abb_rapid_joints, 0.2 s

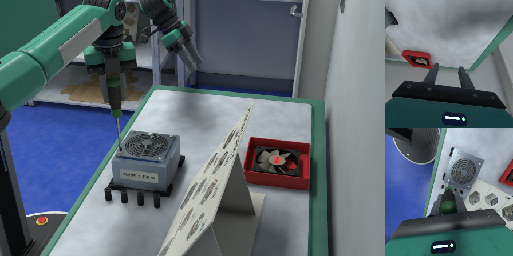R joints 92 49 -78 126 -82 99 -42, 452 -188 268, 1 0 -100, 87 49 1, 29. L joints 93 51 -98 128 54 -75 79, 564 183 202, 57 -5 -82, 8 100 0, 50. Torso joints 680. Base. Camera 860 -1146 795, -19 84 -52, 98 22 0
T_ROB_R: MoveAbsJ [91.6,49.1,-78.3,125.7,-82.4,99.3,-41.8], vmax, fine, tool0;
T_ROB_R: g_MoveTo 28.9;
T_ROB_L: MoveAbsJ [93.0,50.8,-98.0,127.8,53.6,-75.2,78.7], vmax, fine, tool0;
T_ROB_L: g_MoveTo 50.3;
Set_torso [680.3];
Set_base [0.0,0.0,0.0];

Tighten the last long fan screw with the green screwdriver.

T_ROB_R: MoveAbsJ [90.4,49.0,-77.0,125.8,-82.9,100.1,-68.7], vmax, fine, tool0;
T_ROB_R: g_MoveTo 0.0;
T_ROB_L: MoveAbsJ [93.0,50.8,-98.0,127.8,53.5,-75.2,78.8], vmax, fine, tool0;
Set_base [0.0,0.1,0.0];
